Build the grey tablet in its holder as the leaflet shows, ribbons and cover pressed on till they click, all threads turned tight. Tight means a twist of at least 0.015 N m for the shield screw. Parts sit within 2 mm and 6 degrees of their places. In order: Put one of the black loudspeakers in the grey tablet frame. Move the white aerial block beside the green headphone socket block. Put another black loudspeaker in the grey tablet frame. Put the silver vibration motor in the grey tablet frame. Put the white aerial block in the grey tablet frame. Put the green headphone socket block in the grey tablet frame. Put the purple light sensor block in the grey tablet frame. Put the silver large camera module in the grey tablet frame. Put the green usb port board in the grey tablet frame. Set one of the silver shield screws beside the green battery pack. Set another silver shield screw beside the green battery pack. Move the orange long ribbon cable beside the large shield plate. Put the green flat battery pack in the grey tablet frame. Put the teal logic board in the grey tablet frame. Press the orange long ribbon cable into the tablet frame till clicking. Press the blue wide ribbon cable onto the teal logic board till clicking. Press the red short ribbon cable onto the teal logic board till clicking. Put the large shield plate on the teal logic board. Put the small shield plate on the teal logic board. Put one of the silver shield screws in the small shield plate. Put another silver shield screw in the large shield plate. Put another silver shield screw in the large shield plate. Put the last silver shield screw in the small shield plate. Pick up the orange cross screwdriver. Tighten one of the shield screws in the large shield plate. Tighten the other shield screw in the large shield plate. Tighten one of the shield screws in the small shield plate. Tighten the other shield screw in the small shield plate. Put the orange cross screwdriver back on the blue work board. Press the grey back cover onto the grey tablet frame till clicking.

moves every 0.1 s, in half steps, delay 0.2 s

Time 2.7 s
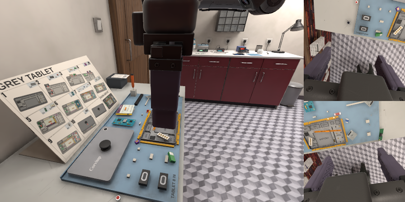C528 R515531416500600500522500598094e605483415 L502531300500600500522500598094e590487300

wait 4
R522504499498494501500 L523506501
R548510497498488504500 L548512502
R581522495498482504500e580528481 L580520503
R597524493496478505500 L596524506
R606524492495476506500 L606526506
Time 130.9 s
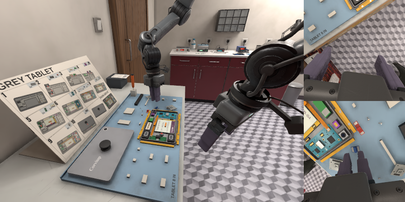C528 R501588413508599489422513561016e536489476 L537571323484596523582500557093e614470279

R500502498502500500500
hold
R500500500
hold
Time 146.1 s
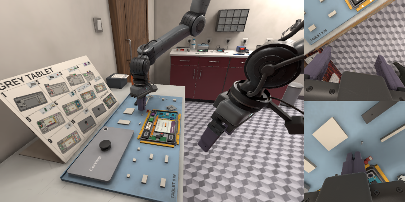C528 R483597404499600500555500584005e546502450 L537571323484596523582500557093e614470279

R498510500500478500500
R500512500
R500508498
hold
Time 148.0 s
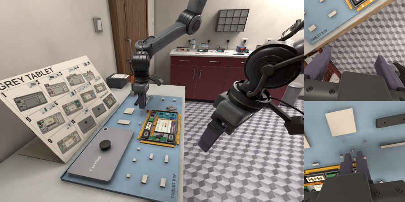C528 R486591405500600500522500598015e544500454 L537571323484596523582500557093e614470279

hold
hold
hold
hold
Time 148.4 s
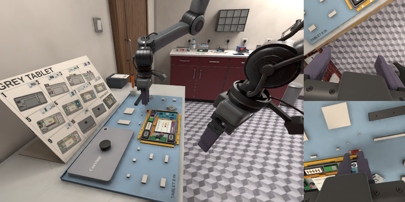C528 R488588406500600500522500598017e548501456 L537571323484596523582500557093e614470279

hold
R500514500
R500530498
R502540500
R502542500
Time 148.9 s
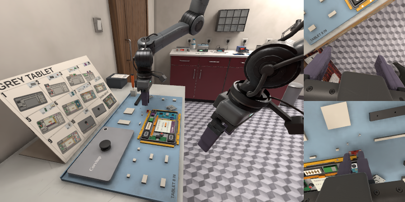C528 R488590406500600500522500598017e548501456 L537571323484596523582500557093e614470279

R500532500
R500518500
R500508500
hold
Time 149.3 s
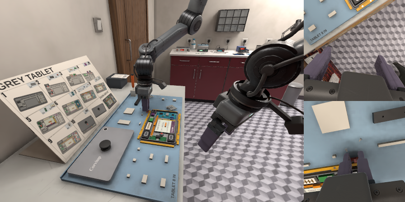C528 R488598406500600500522500598017e545500456 L537571323484596523582500557093e614470279

hold
R500500498498500500494
hold
hold
hold
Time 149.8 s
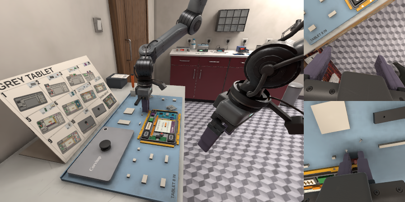C528 R488599406500600499522501598017e545500455 L537571323484596523582500557093e614470279

R500500500500500500497
hold
R500500500500500500497
hold
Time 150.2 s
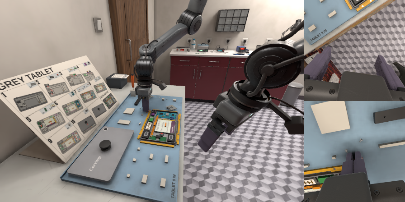C528 R488599406500600499522501598006e545500455 L537571323484596523582500557093e614470279

hold
R500500500500500500504
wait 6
R500484500
R502470500
R508474495
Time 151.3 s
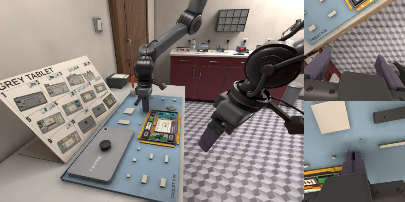C528 R488599406500600499522501598005e545500455 L537571323484596523582500557093e614470279

R515482485
R533488465
R552492447
R561502440e517506488
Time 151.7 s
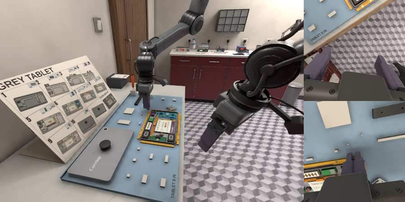C528 R490593404500600499522501598005e548501456 L537571323484596523582500557093e614470279

R557510443
R542512456
R528510471
R513506487
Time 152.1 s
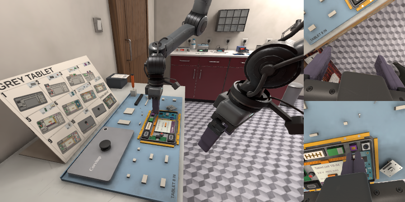C528 R502593392500600499522501598005e552502454 L537571323484596523582500557093e614470279

hold
hold
hold
R500506502502498500500
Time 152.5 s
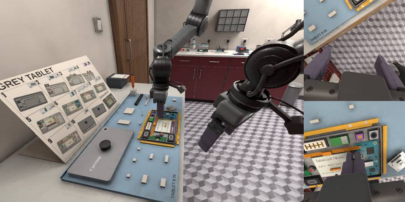C528 R505595388500600499522501598005e553502452 L537571323484596523582500557093e614470279

R500512502
R500512500
R500510500
R500506500
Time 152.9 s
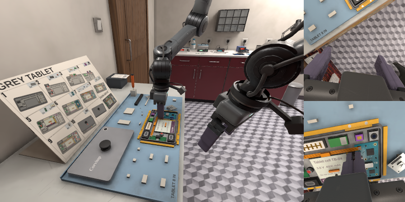C528 R506596388500600500521500598005e552502452 L537571323484596523582500557093e614470279

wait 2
R500504500
R500508500
R500512500
R500514500
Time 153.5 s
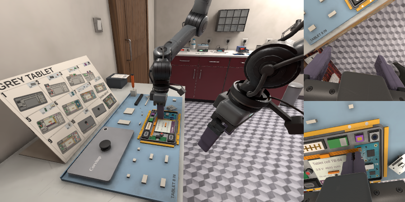C528 R506597388500600500521500598005e552502452 L537571323484596523582500557093e614470279

hold
R500514500
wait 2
R500504500
R500496502
R500494502
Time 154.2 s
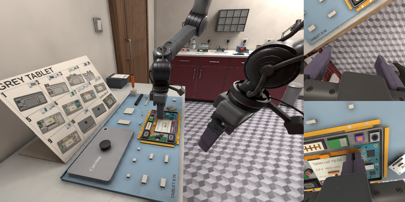C528 R505597388500600500521500598005e552502451 L537571323484596523582500557093e614470279

hold
hold
R500494500500500500510
R500494500500500500506
hold
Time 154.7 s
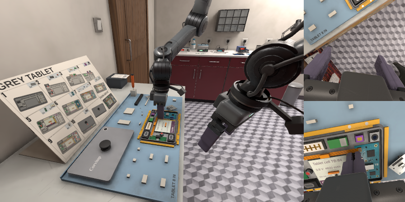C528 R506597388499600500521500598005e552502452 L537571323484596523582500557093e614470279

hold
R500500502
hold
hold
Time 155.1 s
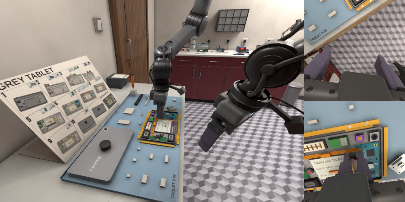C528 R505596388499600500521501598015e552502452 L537571323484596523582500557093e614470279

hold
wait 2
R500484500
R502470502500502500513
R509476513500514500500
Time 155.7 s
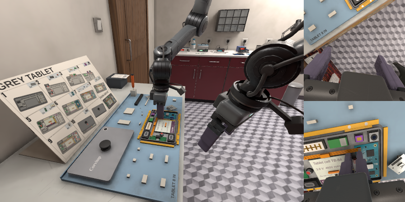C528 R505597389499600500521500598011e552502452 L537571323484596523582500557093e614470279

R521486528500530498500
R534488547500552498500e561496531
R544484562500568500500
R549482572502576500500
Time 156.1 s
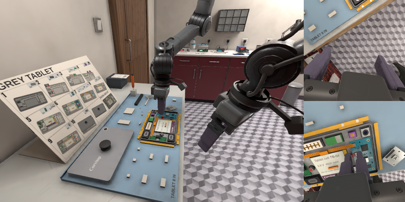C528 R508592392500600499532501595018e559503454 L537571323484596523582500557093e614470279

R546482568502574500500
R537486553500558500500
R523490536500538500500
R512496519502520500500
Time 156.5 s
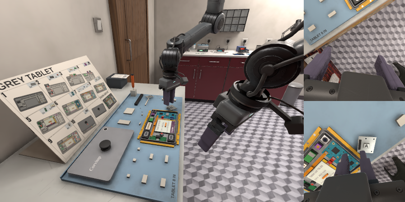C528 R518588406500600500577500564024e578500462 L537571323484596523582500557093e614470279

hold
hold
hold
R500514498
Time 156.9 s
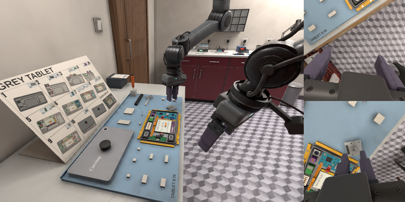C528 R521587411500600500587499549024e585498463 L537571323484596523582500557093e614470279

R500530498
R498542500e472504506
R500546500
R500534500
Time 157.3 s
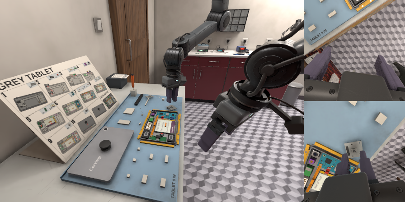C528 R521590411500600501587499549024e583498463 L537571323484596523582500557093e614470279

R500520498500500500500
R500510500
hold
hold
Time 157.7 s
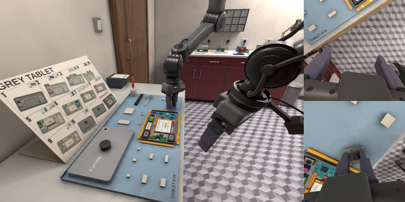C528 R521597411500600501587499549024e578499463 L537571323484596523582500557093e614470279

R500500500500500500497
hold
hold
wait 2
R502500500500500500497
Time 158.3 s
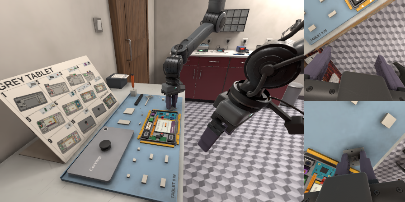C528 R521598411500600501587499549022e578499463 L537571323484596523582500557093e614470279

hold
R500500500500500500497
hold
R500500500500500500497
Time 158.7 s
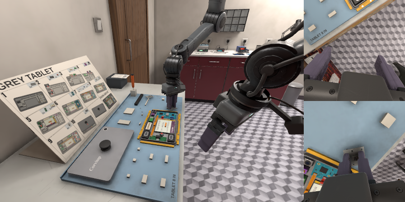C528 R521598411500600501587499549015e578499463 L537571323484596523582500557093e614470279

R500500500
R500500500500500500497
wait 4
R500484500
R498470498500498500500
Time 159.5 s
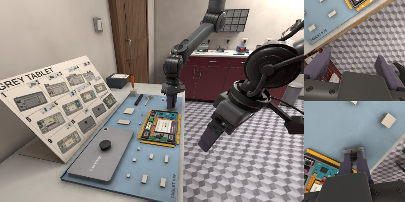C528 R521598411500600501587499549014e578499463 L537571323484596523582500557093e614470279

R493476493500488500500
R486486483500476500500
R471492470500454500500
R460496457498432498500e432514486
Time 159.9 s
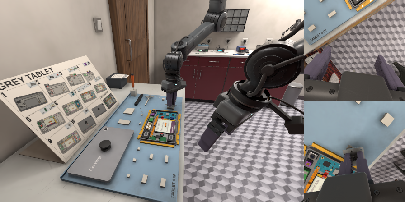C528 R520593410500600501584499554014e579499464 L537571323484596523582500557093e614470279

R454502452498422498500
R456508454500424500500
R466510461498440500500
R476510474498458500500
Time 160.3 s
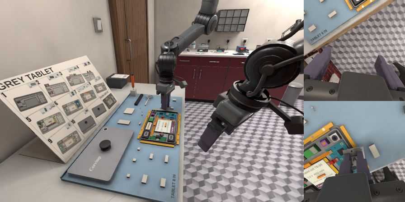C528 R511593401500600500547500588014e566501461 L537571323484596523582500557093e614470279

R489508487500478500500
hold
R500500500
hold
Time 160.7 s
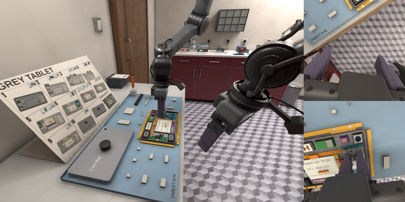C528 R507595396500600500521500598014e556502457 L537571323484596523582500557093e614470279

hold
hold
R502506500
R502514500
R500514500
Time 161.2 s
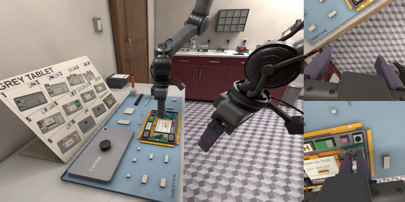C528 R507595396500600500522500598014e555502457 L537571323484596523582500557093e614470279

R500510500
R500504500498500500500
R500502500
hold
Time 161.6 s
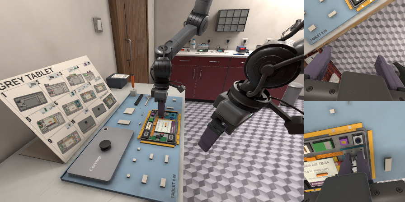C528 R507597396500600500522500598014e555502457 L537571323484596523582500557093e614470279

hold
R500500500500500500505
hold
hold
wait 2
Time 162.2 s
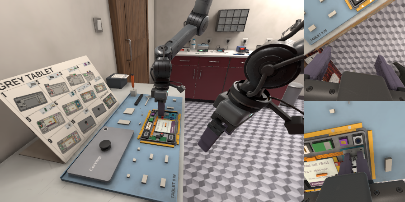C528 R507598396500600499522501598018e555502457 L537571323484596523582500557093e614470279

hold
R500486500
R500472502500498500504
R495472516500492500500
R489480537500484500500
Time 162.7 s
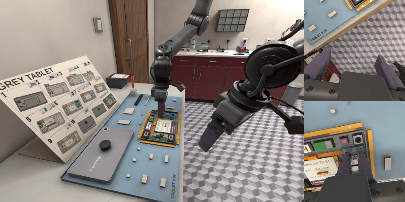C528 R507595396500600499522501598019e555502457 L537571323484596523582500557093e614470279

R478484570500468500500e486484543
R471486597500454500500e474472565
R464486614500448500500
R466486615500448500500
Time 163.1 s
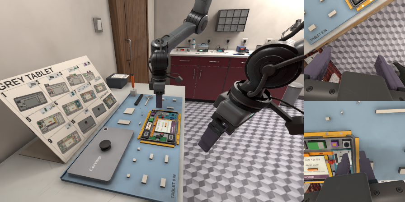C528 R504591407500600499503501600023e555500463 L537571323484596523582500557093e614470279

R466486613498448500500
R466488609498450500500
R472488591500458502500
R482490564500470502500
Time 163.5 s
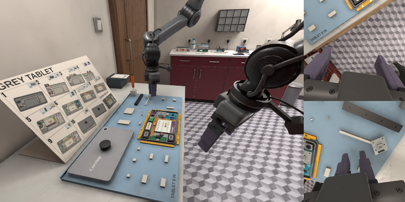C528 R496588432500600498464502593023e550491479 L537571323484596523582500557093e614470279

R493496531500484500500
hold
hold
R500500500
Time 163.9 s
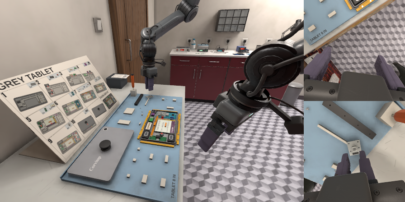C528 R492586444500600498447501584023e548485487 L537571323484596523582500557093e614470279

R500502500
R500514500496500500500
R500530500492500503500
R500540502492500503500
R500542500492500503500
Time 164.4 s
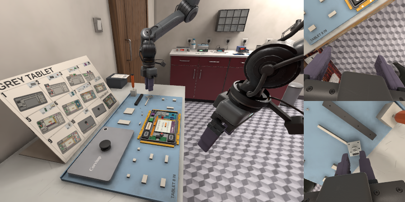C528 R492588444500600497447502585023e548485487 L537571323484596523582500557093e614470279

R500532498
R500520498
R500510498
hold
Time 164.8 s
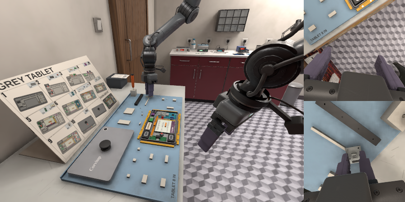C528 R493596444498600492447506584023e548487485 L537571323484596523582500557093e614470279

hold
R500498502500500500497
hold
R500500500
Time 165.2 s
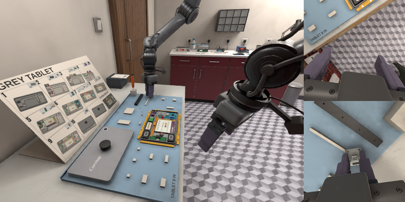C528 R493597444498600492447506584023e548487485 L537571323484596523582500557093e614470279

hold
R500500500500500500497
hold
R500500500500500500497
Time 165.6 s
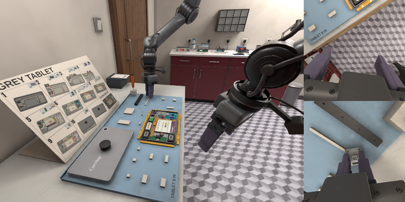C528 R493597444498600492447506584017e548487485 L537571323484596523582500557093e614470279

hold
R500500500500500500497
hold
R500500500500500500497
